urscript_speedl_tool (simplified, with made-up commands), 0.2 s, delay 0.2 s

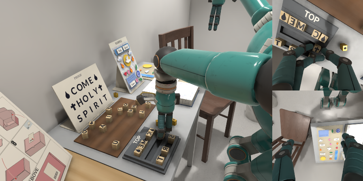R 383 180 995, 0 100 0, -47 0 -88, 126, tips 0 -75 146, 12 74 147, -12 74 147. L 67 408 480, -4 100 -4, 4 4 100, 6, tips 0 18 146, 12 -20 146, -12 11 130. Base. Camera 1223, -2 47 88, 100 4 0

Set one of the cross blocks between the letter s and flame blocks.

right: speedl(in_tool([0.000, 0.000, 0.000, 0.00, 0.00, 0.00]), a=5)
right: rq_move(0)
right: set_thumb([0.000, 0.000, 0.000])
right: set_index([0.000, 0.000, 0.000])
right: set_middle([0.000, 0.000, 0.000])
left: speedl(in_tool([0.004, 0.001, -0.069, 0.00, 0.00, 0.00]), a=5)
left: rq_move(242)
left: set_thumb([0.000, 0.000, 0.000])
left: set_index([0.000, 0.000, 0.000])
left: set_middle([0.000, 0.000, 0.000])
set_base([0.000, 0.000, 0.00])
